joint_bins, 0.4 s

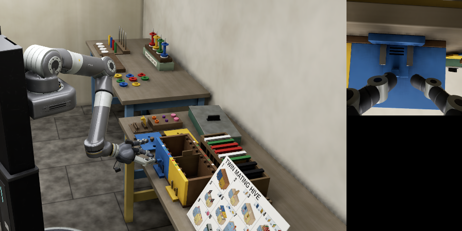R joints -23 104 -26 126 69 -118 -1, 460 -200 81, 88 -31 -36, 33 94 0, 20, tips 0 -23 175, 30 105 172, 0 20 178, -30 109 170. Torso joints 931. Base. Camera -535 -1441 1083, 60 67 -44, 76 -64 6

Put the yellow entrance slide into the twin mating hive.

105 95 159 142 139 146 90 32 128 128 128 128 136 122 128 128 128 128 136 122 128 128 128 128
